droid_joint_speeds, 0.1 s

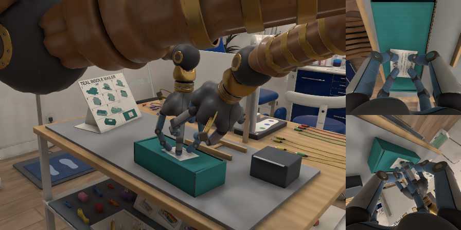R joints 67 105 -106 137 101 -23 -16, 527 -90 1030, 19 69 -69, 18 67 72, 28, tips 0 -17 179, 55 0 179, 0 30 179, -140 0 161. L joints 28 96 -104 111 93 -76 -53, 581 29 923, -4 1 -100, 70 71 -2, 42, tips 0 31 178, 32 2 178, 1 -30 178, -30 1 178. Torso joints 301. Base. Camera -53 -642 1308, 64 71 -29, 75 -66 3

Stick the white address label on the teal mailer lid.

[0.00, 0.00, 0.00, 0.00, 0.00, 0.00, 0.00, 0.86, 0.000, 0.000, 0.000, 0.000, 0.000, 0.000, 0.000, 0.000, 0.000, 0.000, 0.000, 0.000, -0.07, -0.01, 0.02, -0.04, 0.01, -0.02, 0.03, 0.77, 0.000, 0.000, 0.000, 0.000, 0.000, 0.000, -0.004, -0.012, 0.009, 0.000, 0.000, 0.000, 0.000, 0.000, 0.000, 0.00]
